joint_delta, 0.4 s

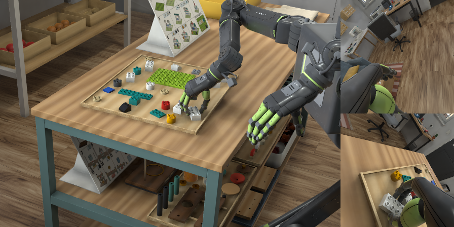R joints 90 64 -108 138 -143 78 -99, 391 -235 30, 0 -13 -99, 100 0 0, 31, tips 15 24 124, 23 70 125, 6 70 125, -10 40 66, -21 39 59. L joints 15 100 22 124 97 -85 38, 357 355 293, 0 0 -100, -100 0 0, 96, tips 15 12 123, 21 -106 124, 4 -106 125, -13 -107 122, -28 -104 102. Torso joints 321. Base. Camera 817 1325 912, -19 -85 -49, -98 19 4

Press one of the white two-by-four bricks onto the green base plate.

R500500500500500500500484t500509499i500496500m500495499r500501499l500500499 B500500500
